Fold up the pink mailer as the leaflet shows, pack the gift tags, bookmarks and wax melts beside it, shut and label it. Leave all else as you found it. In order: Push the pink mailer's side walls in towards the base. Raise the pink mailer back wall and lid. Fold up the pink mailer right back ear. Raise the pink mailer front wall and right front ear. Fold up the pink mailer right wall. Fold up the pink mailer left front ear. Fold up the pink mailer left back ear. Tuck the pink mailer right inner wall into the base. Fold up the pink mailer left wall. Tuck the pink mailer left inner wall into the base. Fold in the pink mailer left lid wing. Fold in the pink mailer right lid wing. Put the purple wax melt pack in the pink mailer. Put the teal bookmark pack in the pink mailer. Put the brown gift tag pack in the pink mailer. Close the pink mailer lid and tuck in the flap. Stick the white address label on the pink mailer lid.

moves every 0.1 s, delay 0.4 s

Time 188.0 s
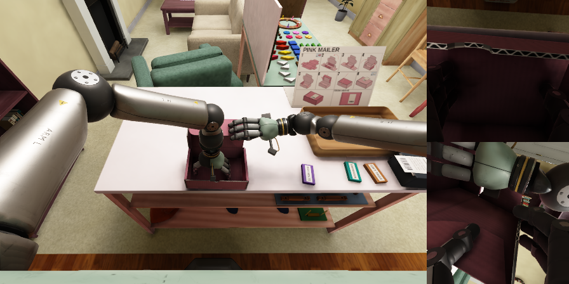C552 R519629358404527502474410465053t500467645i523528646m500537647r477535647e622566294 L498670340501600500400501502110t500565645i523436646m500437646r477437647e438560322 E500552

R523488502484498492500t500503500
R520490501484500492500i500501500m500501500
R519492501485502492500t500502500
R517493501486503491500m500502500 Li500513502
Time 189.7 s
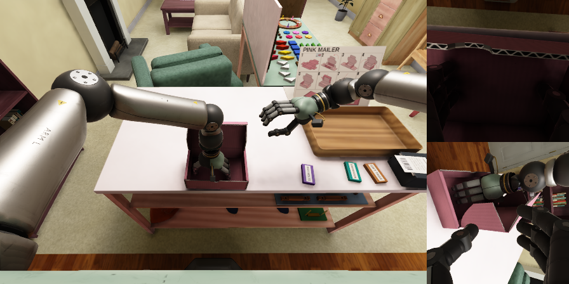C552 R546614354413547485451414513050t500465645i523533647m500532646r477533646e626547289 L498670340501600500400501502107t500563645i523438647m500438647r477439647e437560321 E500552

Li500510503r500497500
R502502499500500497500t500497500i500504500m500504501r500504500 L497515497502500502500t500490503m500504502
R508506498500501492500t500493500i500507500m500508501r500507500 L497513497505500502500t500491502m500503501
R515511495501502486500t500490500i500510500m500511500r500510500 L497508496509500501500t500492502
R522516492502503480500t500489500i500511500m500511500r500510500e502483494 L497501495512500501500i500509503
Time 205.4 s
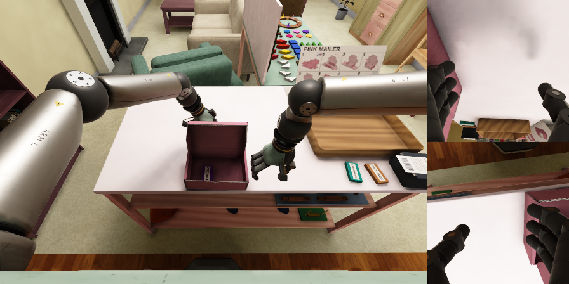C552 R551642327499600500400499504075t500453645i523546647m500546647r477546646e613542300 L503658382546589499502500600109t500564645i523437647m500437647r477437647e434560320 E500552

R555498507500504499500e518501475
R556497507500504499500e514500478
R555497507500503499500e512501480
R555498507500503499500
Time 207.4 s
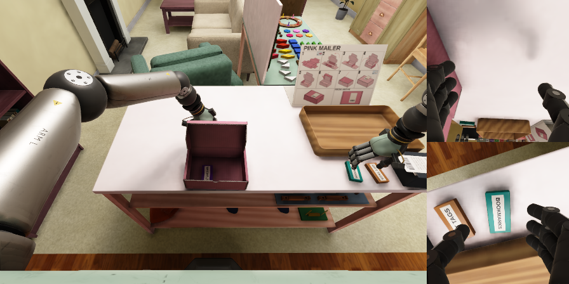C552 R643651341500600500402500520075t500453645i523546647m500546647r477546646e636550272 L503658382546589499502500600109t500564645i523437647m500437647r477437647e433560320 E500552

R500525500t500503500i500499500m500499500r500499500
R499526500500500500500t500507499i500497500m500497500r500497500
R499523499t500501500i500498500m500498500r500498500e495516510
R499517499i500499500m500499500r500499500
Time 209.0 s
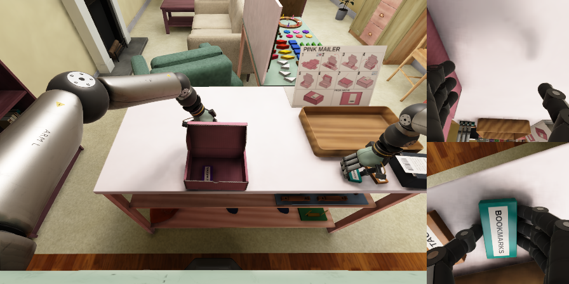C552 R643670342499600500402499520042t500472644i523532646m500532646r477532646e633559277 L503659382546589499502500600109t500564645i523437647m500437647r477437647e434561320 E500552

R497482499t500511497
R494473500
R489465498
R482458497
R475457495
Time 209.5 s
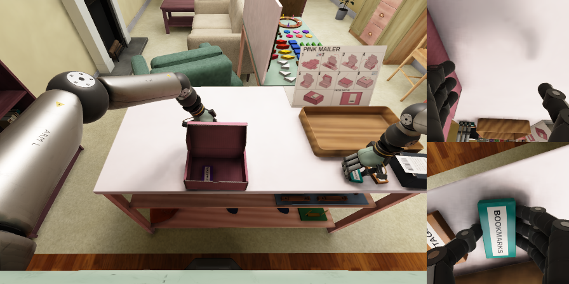C552 R643669341500600500402500520040t500472644i523529646m500529646r477529646e634558276 L503659382546589499502500600109t500564645i523437647m500437647r477437647e434561320 E500552

R469463494
R462475493499499500500
R454488493499498500500e498494504
R449497492500497500500e496495508
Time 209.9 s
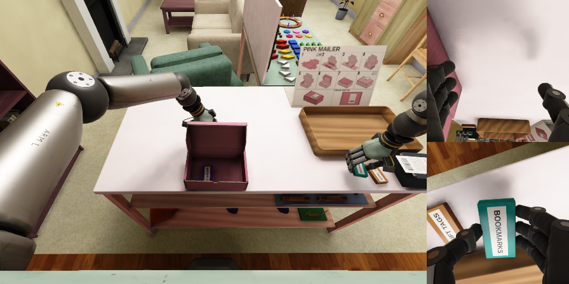C552 R639654341500600501402500520040t500472644i523529646m500529646r477529646e636553272 L503659382546589499502500600109t500564645i523437647m500437647r477437647e434561320 E500552

R448499492500497500500
R446498491500497501500
R448499490500497501500
R449499491500497501500
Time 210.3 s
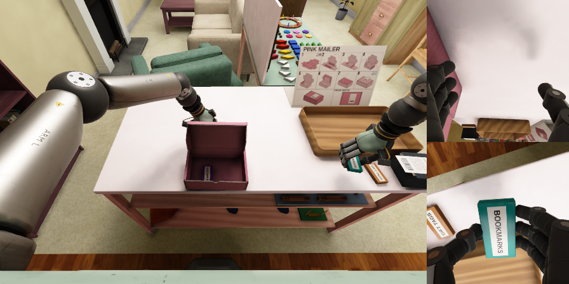C552 R626643339500600500402500519040t500472644i523529646m500529646r477529646e637550270 L503659382546589499502500600109t500564645i523437647m500437647r477437647e434561320 E500552

R447499491500497500500e487495523
R447498492500497500500e480488529
R448498492500497501500e478488529
R448498491499497501500
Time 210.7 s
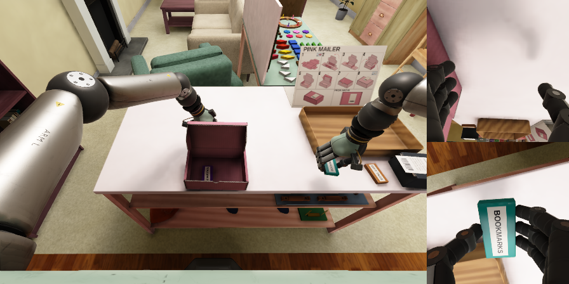C552 R601643335500600501401500514040t500472644i523529646m500529646r477529646e635549274 L503659382546589499502500600109t500564645i523437647m500437647r477437647e434561320 E500552

R449498491500497500500
R449499491500497500500
R447499491500497501500
R453498492500497501500e469498527
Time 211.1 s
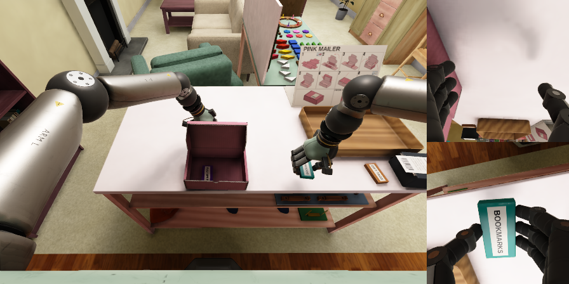C552 R578643331500600500400500510040t500472644i523529646m500529646r477529646e628545285 L503658382546589499502500600109t500564645i523437647m500437647r477437647e434560320 E500552

R464498493500497500500e474493521
R478499495e483493513
R490499497
hold
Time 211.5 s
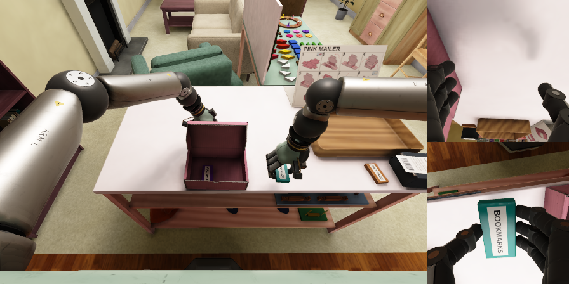C552 R556643328500600500400500505040t500472644i523529646m500529646r477529646e617545297 L503658382546589499502500600109t500564645i523437647m500437647r477437647e434560320 E500552

hold
hold
R489500502
R475502505501500500500
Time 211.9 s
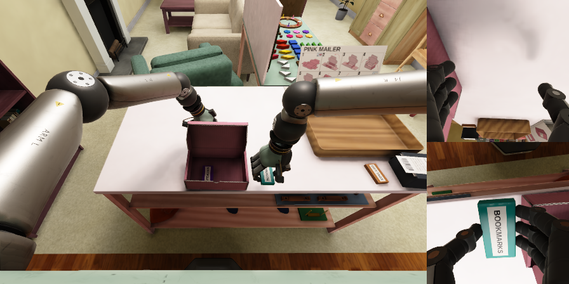C552 R546643326500600500400500503040t500472644i523529646m500529646r477529646e609542304 L503659381547588499502500600109t500564645i523437647m500437647r477437647e435560320 E500552

R461504508
R452505509502500500500
R447506511e451504523
R450509511502500500500
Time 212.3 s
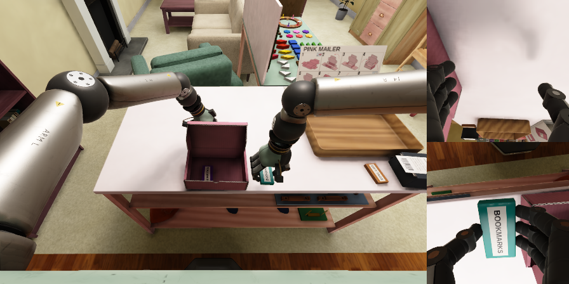C552 R544643326500600500400500503040t500472644i523529646m500529646r477529646e607543305 L503659382546589499502500600109t500564645i523437647m500437647r477437647e434561320 E500552

R460516512
R472525511
R487531506
R496533501
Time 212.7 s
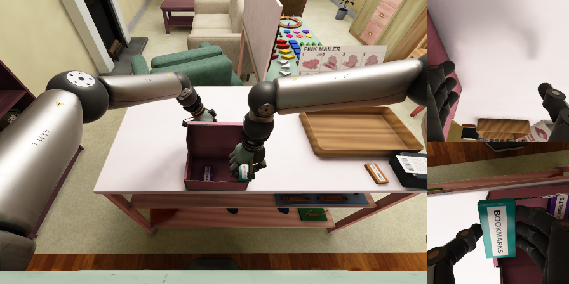C552 R527645330500600502400500503040t500472644i523529646m500529646r477529646e590545314 L503659381546589499502500600109t500564645i523437647m500437647r477437647e434561320 E500552

R500530499
R501525499
R501516499e497509500
R500510499e497504500
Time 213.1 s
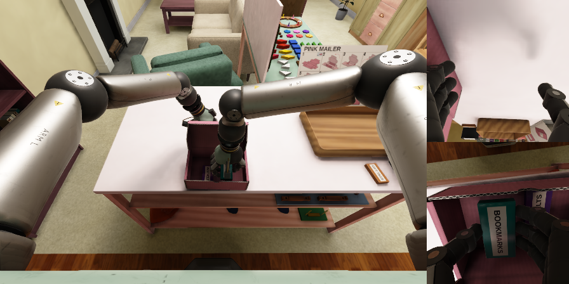C552 R512655335500600503400500503040t500472644i523529646m500529646r477529646e576552319 L503658381547588499502500600109t500564645i523437647m500437647r477437647e435560320 E500552

hold
hold
hold
hold
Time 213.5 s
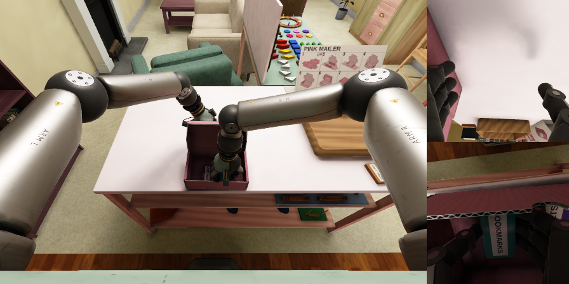C552 R512667335500600503400500503040t500472644i523529646m500529646r477529646e574559319 L503659381547589499502500600109t500564645i523437647m500437647r477437647e434560320 E500552

Rt500506499i500497500m500497500r500497500
Rt500501500i500499500m500499500r500500501
Rt500499500i500501500m500501500r500501500
Rt500499500
Rt500499500i500501500m500501500r500501500
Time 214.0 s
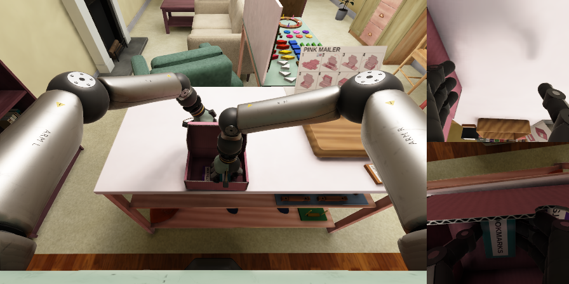C552 R512669336500600503400499503040t500472644i523529646m500529646r477529646e574560319 L503659381547589499502500600109t500564645i523437647m500437647r477437647e435561320 E500552

Rt500499500i500501500m500501500r500501500
Rt500495500i500505500m500505500r500505500
Rt500489500i500508500m500508500r500509500
Rt500487500i500511500m500511500r500512500
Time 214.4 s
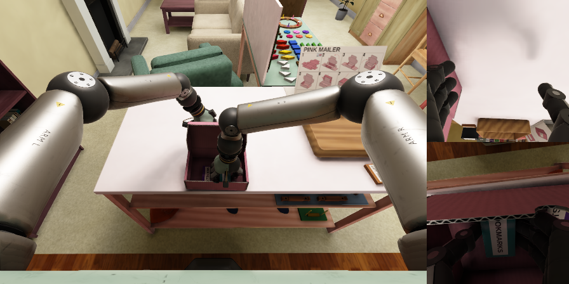C552 R512669336500600503400499503042t500470645i523530647m500530646r477530646e574560319 L503659381547588499502500600109t500564645i523437647m500437647r477437647e435561320 E500552

Rt500486500i500512500m500513500r500513500
Rt500487500i500513500m500513500r500513500
Rt500487500i500513500m500513500r500513500
Rt500487500i500513500m500513500r500513500
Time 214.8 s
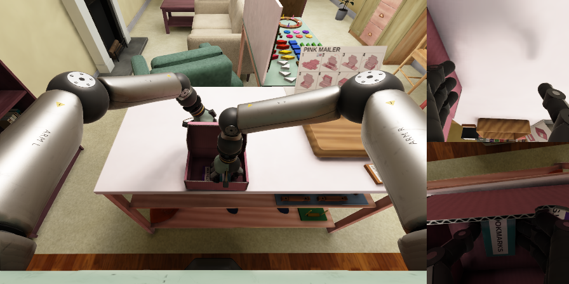C552 R512669336500600503400499503050t500467645i523534647m500534646r477534646e574560319 L503659381547589499502500600109t500564645i523437647m500437647r477437647e435561320 E500552

Rt500484500i500513500m500512500r500513500
Rt500482499i500512500m500512500r500512500
Rt500482498m500508500
Rt500485498i500504500m500504500
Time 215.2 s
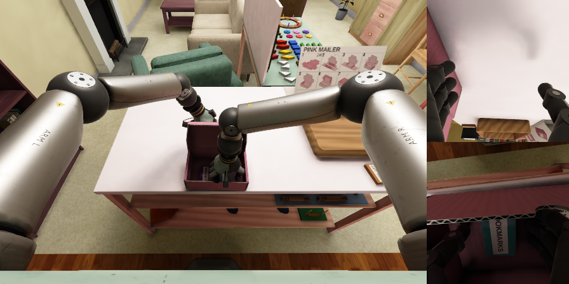C552 R512669336500600503400499503079t500452645i523548647m500548647r477549647e574560319 L503659381547589499502500600109t500564645i523437647m500437647r477437647e435561320 E500552

Rt500489498
Rt500494498
Rt500498499
Rt500501500r500500499
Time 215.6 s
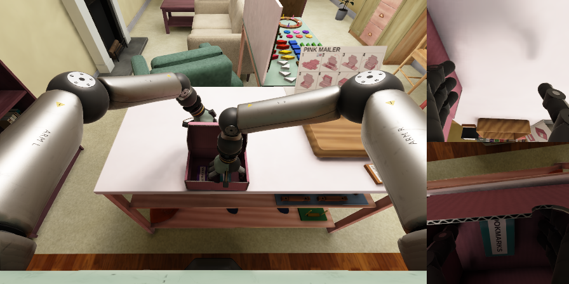C552 R512669336500600503400499503110t500435645i523562647m500562647r477563647e574560319 L503659381547588499502500600109t500564645i523437647m500437647r477437647e435561320 E500552

Rt500507502r500499500
Rt500508502
hold
hold
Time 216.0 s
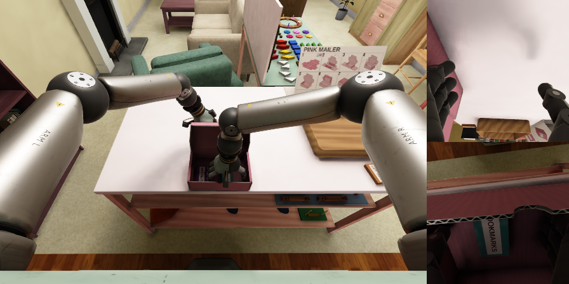C552 R512669336499600503400499503119t500427643i523563647m500563647r477564647e574560319 L503659381547588499502500600109t500564645i523437647m500437647r477437647e435561320 E500552

hold
R500497499
R500493499t500501500
R501483498
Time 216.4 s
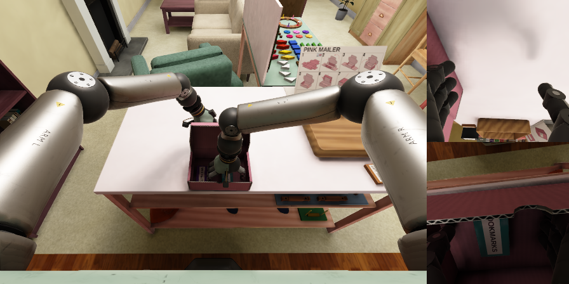C552 R512669336500600503400499503112t500434645i523563647m500563647r477563647e574560319 L503659381547588499502500600109t500564645i523437647m500437647r477437647e435561320 E500552

R502470497
R506459494
R515456489
R528463486e531475490
R541477486498500500500e540482485
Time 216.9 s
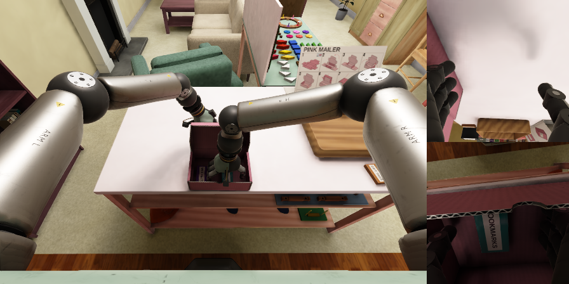C552 R512665335500600503400500503111t500435645i523563647m500563647r477563647e575558319 L503659381547588499502500600109t500564645i523437647m500437647r477437647e435561320 E500552

R549486486e544490481
R553490487498500500500e547494477
R553493491498500500500e546496474
R554496496e542498472
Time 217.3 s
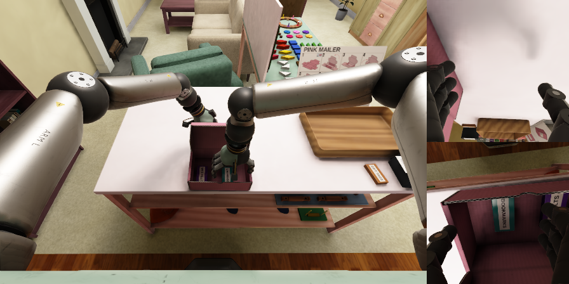C552 R517650332499600504400499503110t500435645i523563647m500563647r477563647e585547316 L503659381547588499502500600109t500564645i523437647m500437647r477437647e435561320 E500552

R554498500499499499500
R553499503500498499500
R555500505500498499500
R556500506500498500500
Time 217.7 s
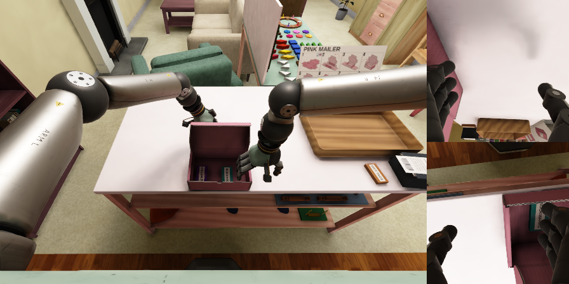C552 R538644327499600501400499503110t500435645i523563647m500563647r477563647e605543306 L503659382546589499502500600109t500564645i523437647m500437647r477437647e434561320 E500552

R554499506500498500500e525501470
R553499505500498499500e519500474
R553499506500498499500e516502476
R554499506
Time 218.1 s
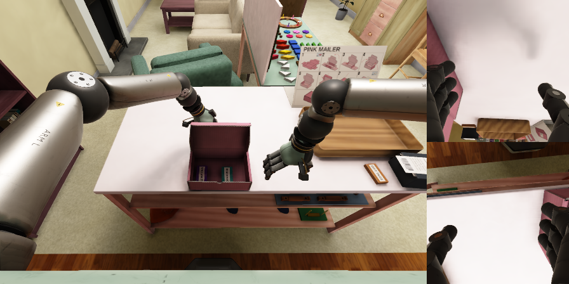C552 R565643328499600500400499501110t500435645i523563647m500563647r477563647e622544292 L503659382546589499502500600109t500564645i523437647m500437647r477437647e434561320 E500552

R553499506500498499500
R553500505500498499500
R554500505500498499500
R553499505e505499490
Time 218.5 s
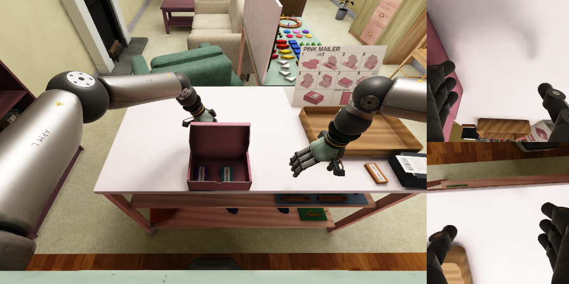C552 R589643331499600500400499497110t500435645i523563647m500563647r477563647e632544278 L503659382546589499502500600109t500564645i523437647m500437647r477437647e434560320 E500552

R554499505501498499500
R552499506501498500500
R550502505
R545507504500499499500
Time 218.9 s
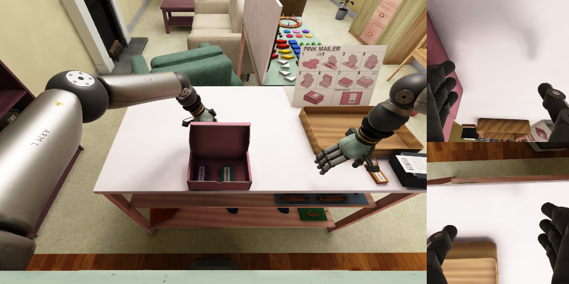C552 R612643334499600500400499495110t500435645i523563647m500563647r477563647e637547270 L503658382546589499502500600109t500564645i523437647m500437647r477437647e434560320 E500552

R540512503
R536515502
R530514502
R523510501
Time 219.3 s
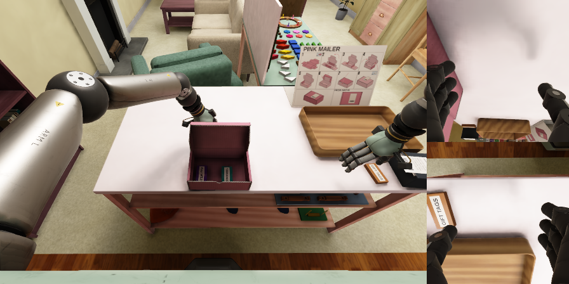C552 R635644337499600500400499493110t500435645i523563647m500563647r477563647e638547267 L503659382546589499502500600109t500564645i523437647m500437647r477437647e434561320 E500552

R514506500
hold
hold
hold
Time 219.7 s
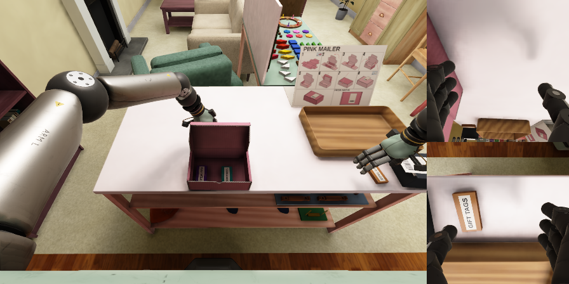C552 R652650339499600500400499492110t500435645i523563647m500563647r477563647e636550272 L503659382546589499502500600109t500564645i523437647m500437647r477437647e434561320 E500552

hold
hold
hold
R498498498
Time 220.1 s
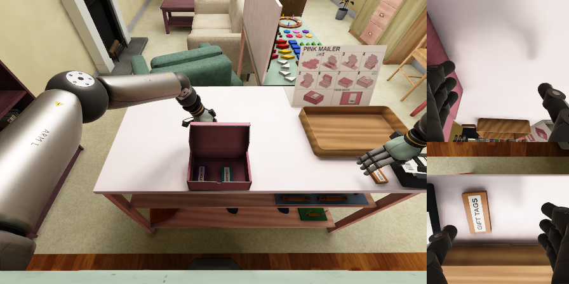C552 R656652339499600500400499492110t500435645i523563647m500563647r477563647e636551273 L503659382546589499502500600109t500564645i523437647m500437647r477437647e434560320 E500552

hold
hold
hold
R500504499
R502510499
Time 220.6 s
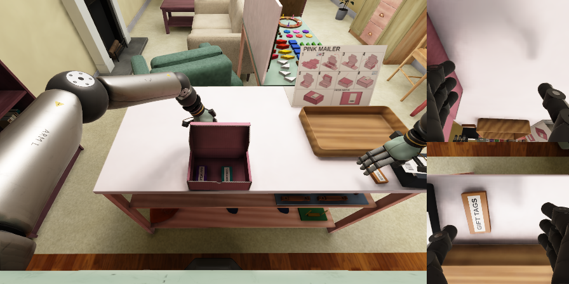C552 R655652339500600500400500492110t500435645i523563647m500563647r477563647e636551273 L503659382546589499502500600109t500564645i523437647m500437647r477437647e434561320 E500552

R504516499e496514509
R505520499e495518509
R504521498e495514511
R502519499
R501515499501501500500
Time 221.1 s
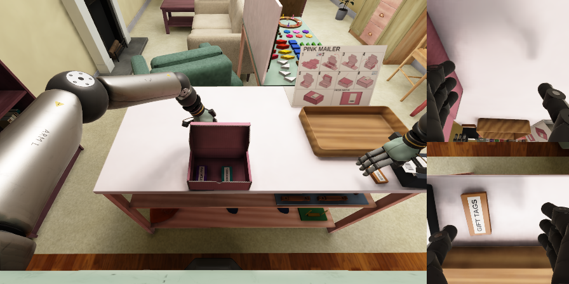C552 R656655339500600500400500492110t500435645i523563647m500563647r477563647e636552274 L503659382546589499502500600109t500564645i523437647m500437647r477437647e434561320 E500552

R500514498
R499511498
R499507499
R499503499
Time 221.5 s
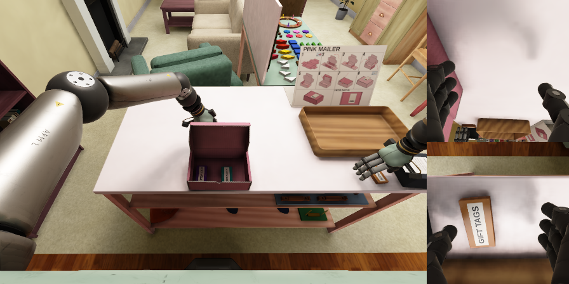C552 R658664339500600500400499492110t500435645i523563647m500563647r477563647e634558276 L503659382546589499502500600109t500564645i523437647m500437647r477437647e434561320 E500552

hold
hold
hold
Rt500503500i500498500m500497500r500497500
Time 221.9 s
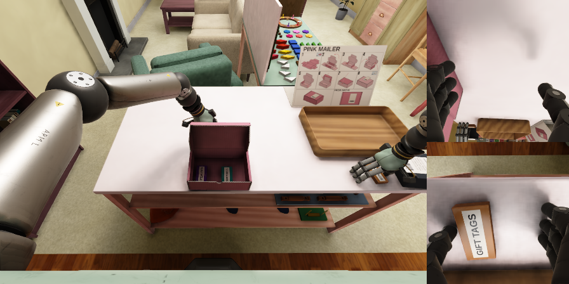C552 R658669339499600500400499493110t500435645i523563647m500563647r477563647e633560278 L503659382546589499502500600109t500564645i523437647m500437647r477437647e434561320 E500552

Rt500505500i500496500m500496500r500495500
Rm500496500
Ri500496500m500496500r500495500
Rt500503500i500496500m500496500r500495500
Ri500496500m500495500r500495500
Rt500503500i500496500m500495500r500495500
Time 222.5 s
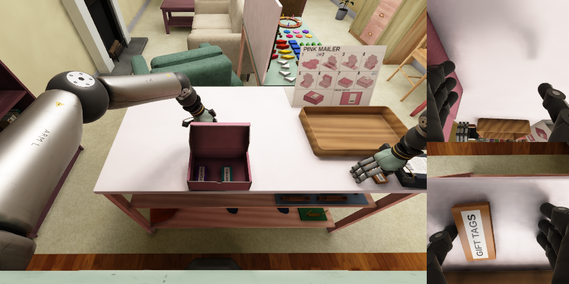C552 R658670339499600500400499493106t500437645i523561647m500561647r477560647e633561278 L503659382546589499502500600109t500564645i523437647m500437647r477437647e434561320 E500552

Rt500503500i500496500m500495500r500495500
Rt500504500i500495500m500495500r500495500
Rt500504500i500495500m500495500r500494500
Rt500504500i500495500m500495500r500494500
Rt500504500i500495500m500495500r500494500
Rt500504500i500495500m500495500r500494500
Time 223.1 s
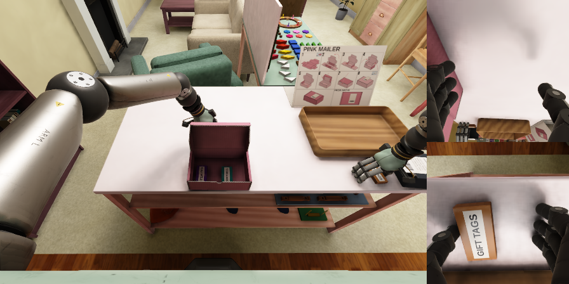C552 R658669339499600500400499493096t500441645i523556647m500555647r477554646e633561278 L503659382546589499502500600109t500564645i523437647m500437647r477437647e434561320 E500552

Rt500504500i500495500m500495500r500494500
Rt500505500i500495500m500494500r500494500
Rt500505500i500495500r500494500
Rt500505500i500495500m500495500r500495500
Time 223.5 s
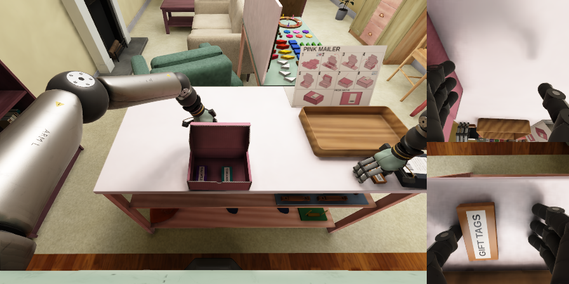C552 R658669339499600500400499493088t500444645i523551647m500550646r477548646e633561278 L503659382546589499502500600109t500564645i523437647m500437647r477437647e434561320 E500552

Rt500505500i500495500m500495500r500495500
Rt500505500i500495500m500495500r500495500
Rt500505500i500495500m500495500r500495500
Rt500505500i500495500m500495500r500495500
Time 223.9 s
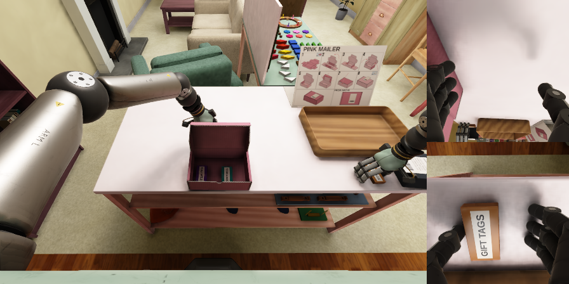C552 R658669339499600500400499493079t500448645i523546646m500545646r477543646e633561278 L503659382546589499502500600109t500564645i523437647m500437647r477437647e434561320 E500552

Rt500505500i500495500m500495500r500495500
Rt500505500i500495500m500495500r500495500
Rt500505500i500495500m500495500r500495500
Rt500505500i500495500m500495500r500495500
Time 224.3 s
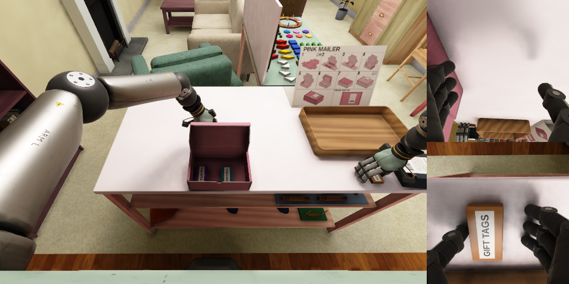C552 R658669339499600500400499493071t500452645i523542646m500541646r477539646e633561278 L503659382546589499502500600109t500564645i523437647m500437647r477437647e434561320 E500552

Rt500505500i500495500m500495500r500495500
Rt500505500i500495500m500495500
Rt500505500i500495500m500495500r500496500
Rt500505500i500495500m500495500r500496500
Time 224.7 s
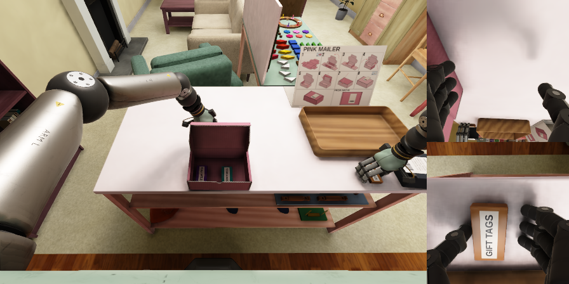C552 R658669339499600500400499493061t500457645i523537646m500536646r477534646e633561278 L503659382546589499502500600109t500564645i523437647m500437647r477437647e434561320 E500552

Rt500505500i500495500m500495500r500496500
Rt500505500i500495500m500495500r500496500
Rt500505500i500495500m500496500r500496500
Rt500505500i500495500m500496500r500496500
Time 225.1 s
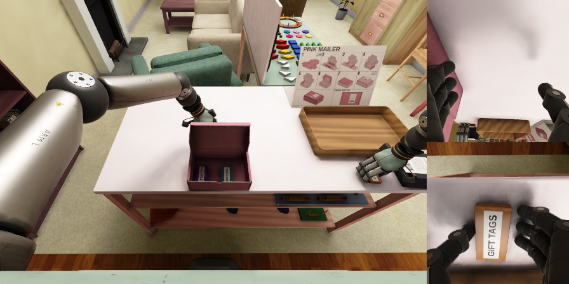C552 R659669339499600500400499493052t500461645i523532646m500531646r477529646e633561278 L503659382546589499502500600109t500564645i523437647m500437647r477437647e434561320 E500552

Rt500500499i500501500m500496500r500496500
Rt500499500i500501500m500499500r500496500
Rm500501500r500496500
Rm500501500r500501500
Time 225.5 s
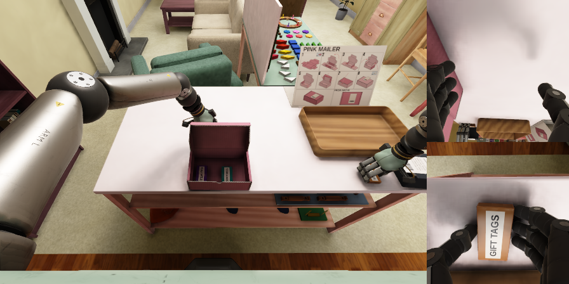C552 R659669339500600500400500493045t500464645i523529646m500526646r477525646e633561278 L503659382546589499502500600109t500564645i523437647m500437647r477437647e434561320 E500552

Rt500506500i500497500m500498500r500499500
Rt500511498i500495499m500495499r500497499
Rt500515497i500493498m500493498r500494498
Rt500513497m500493498
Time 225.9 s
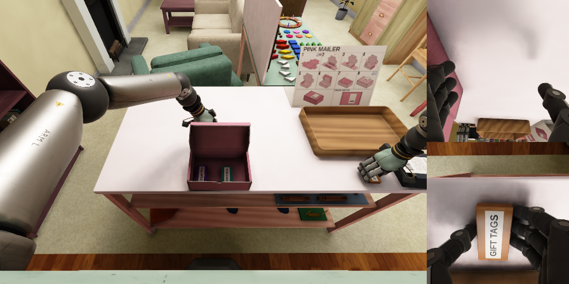C552 R658669339499600500400499493043t500464645i523528646m500525646r477522646e633561278 L503659382546589499502500600109t500564645i523437647m500437647r477437647e434561320 E500552

Rt500513497i500493498m500492498r500493498
Ri500493499
hold
hold
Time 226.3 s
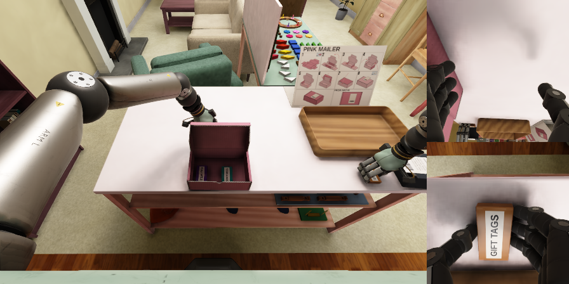C552 R659669339499600500400499493041t500466645i523527646m500524646r477522646e633561278 L503659382546589499502500600109t500564645i523437647m500437647r477437647e434561320 E500552

R498494498
R496488498
R491478499
R485470498
R478463497
R472459497
R468462497
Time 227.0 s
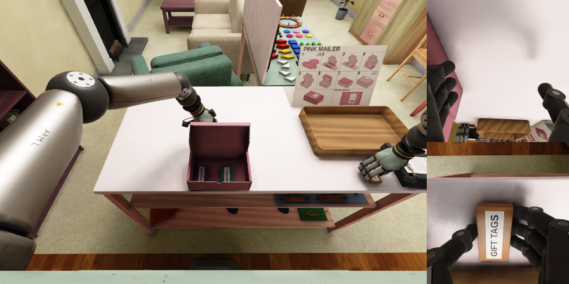C552 R658667339499600500400500493040t500466645i523526646m500524646r477521646e634559276 L503659382546589499502500600109t500564645i523437647m500437647r477437647e434561320 E500552

R465468496
R459479495
R453490494e499495501
R449497493
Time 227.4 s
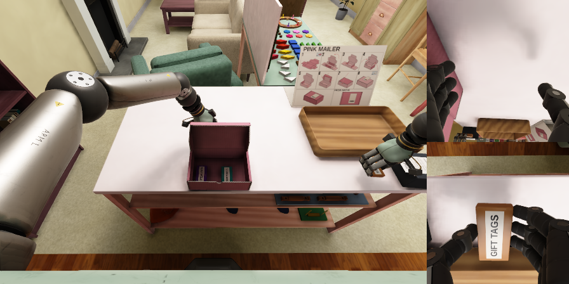C552 R651655338500600501400500493040t500466645i523526646m500524646r477521646e637553270 L502659382546589499502500600109t500564645i523437647m500437647r477437647e434561320 E500552

R448498493499499500500
R448499493
R449499493
R449499493
